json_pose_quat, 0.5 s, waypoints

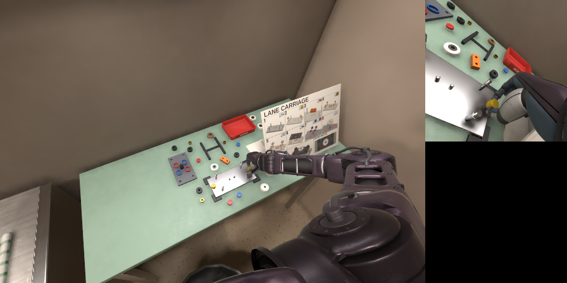R 431 -371 40, 0 0 -100, 99 -17 0, 5, tips 13 28 104, 14 52 105, 6 38 52, -9 36 47, -18 35 43. Base. Camera 118 -37 757, 56 -27 -78, -44 -90 0
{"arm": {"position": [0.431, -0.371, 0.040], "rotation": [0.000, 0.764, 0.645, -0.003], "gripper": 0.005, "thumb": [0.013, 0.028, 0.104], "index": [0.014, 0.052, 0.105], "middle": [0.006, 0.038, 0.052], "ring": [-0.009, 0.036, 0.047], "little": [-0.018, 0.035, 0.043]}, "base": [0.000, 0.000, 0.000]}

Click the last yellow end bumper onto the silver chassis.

{"arm": {"position": [0.430, -0.370, 0.027], "gripper": 0.000, "thumb": [0.015, 0.040, 0.100], "index": [0.014, 0.040, 0.101], "little": [-0.018, 0.036, 0.043]}}
